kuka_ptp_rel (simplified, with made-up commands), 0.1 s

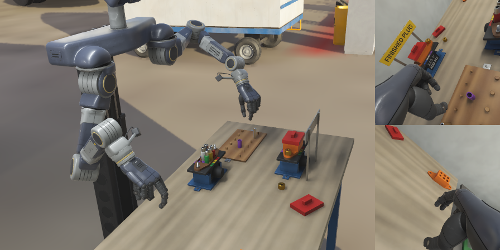R joints 90 25 -52 116 40 -95 -19, 383 -392 1007, 0 0 -100, 100 1 0, 69, tips 15 5 125, 24 88 126, 6 89 126, -10 40 66, -21 39 60. L joints 88 94 -111 108 104 -33 -26, 415 318 999, 0 0 -100, -82 57 0, 16, tips 16 -25 125, 15 -68 126, 7 -44 74, -10 -40 66, -22 -39 60. Torso joints 667. Base. Camera 992 -1176 1668, -47 79 -40, 87 48 -7

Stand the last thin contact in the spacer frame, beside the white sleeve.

R: GRIP(69.4)
L: PTP_REL {A1 0.59, A2 -3.08, A3 2.06, A4 -5.24, A5 3.23, A6 -5.36, A7 -8.75}
L: GRIP(15.4)
